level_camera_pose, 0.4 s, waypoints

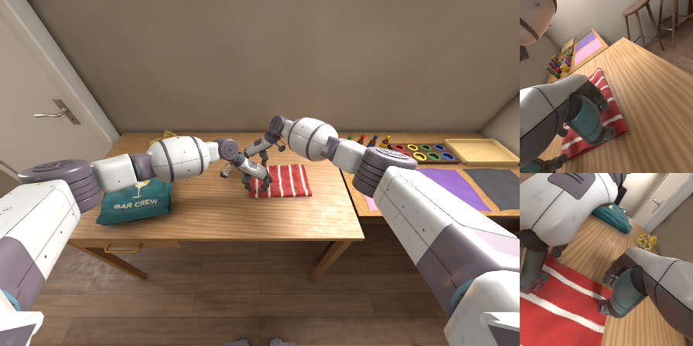R -22 704 670, 0 100 0, -100 0 2, 40, tips 21 28 153, 30 88 154, 6 89 154. L -16 702 528, 1 100 0, -100 1 -3, 40, tips 21 -28 153, 30 -88 154, 6 -88 154. Base. Head 0 49. Camera 1546, 0 75 66, 100 0 0
R495676418500600500400500502040t500500500i500500500m500500500 L496676382501600500400501497040t500500500i500500500m500500500 B500500500 E500500

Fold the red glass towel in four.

R494681417500600500400500502040m500499500 L496681382501600500400501497040
